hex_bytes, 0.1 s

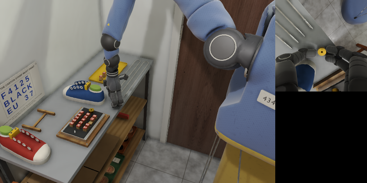R -111 840 1010, 0 100 0, 40 0 -92, 25, tips 0 -24 157, 15 23 159, -15 23 159. Base. Camera 1670, 1 60 80, 100 -2 0

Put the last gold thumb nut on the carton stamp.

800800800800800800D8A80080680C8007F180B8007DF80F800800800
